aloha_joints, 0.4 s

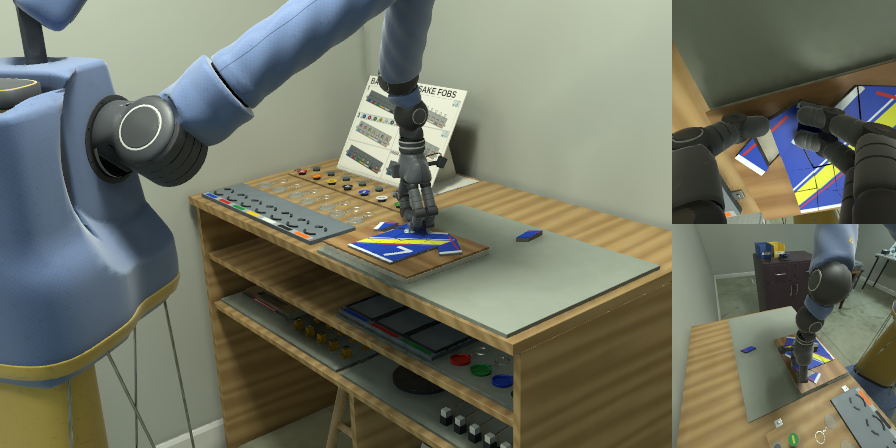R joints -36 135 9 115 -44 18 -80, 647 -500 897, 0 0 -100, -75 -66 0, 28, tips 0 -27 159, 15 23 160, -15 23 160. Torso joints 629. Base. Camera -1140 -1144 1579, 85 40 -33, 41 -91 -7
[-0.631, 2.353, 0.164, 2.012, -0.769, 0.309, -1.392, 0.18, 0.000, -0.027, 0.159, 0.015, 0.023, 0.160, -0.015, 0.023, 0.160, 0.629, 0.000, 0.000, 0.000]

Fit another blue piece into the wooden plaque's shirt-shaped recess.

[-0.609, 2.356, 0.156, 2.006, -0.779, 0.335, -1.416, 0.23, 0.000, -0.030, 0.159, 0.015, 0.027, 0.160, -0.015, 0.027, 0.160, 0.629, 0.000, 0.000, 0.000]
